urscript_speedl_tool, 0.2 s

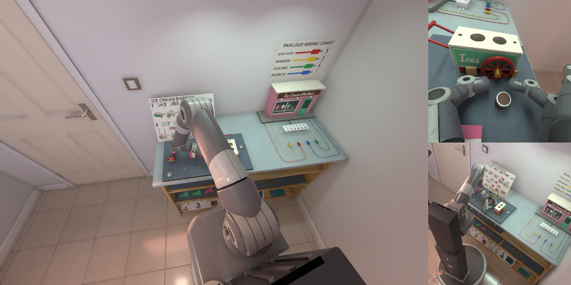R 48 830 556, 91 42 1, 7 -14 -99, 29, tips 0 -28 158, 30 115 165, 0 24 160, -30 117 164. Base. Head -21 52. Camera 882, 0 78 62, 100 0 0

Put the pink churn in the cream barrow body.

speedl(in_tool([0.079, 0.006, -0.157, -0.20, -0.91, 0.02]), a=5)
rq_move(191)
set_thumb([0.000, 0.006, -0.004])
set_index([0.000, 0.028, -0.019])
set_middle([0.000, 0.000, 0.000])
set_ring([0.000, 0.009, -0.010])
set_base([0.000, 0.000, 0.00])
set_head([0.00, 0.00])
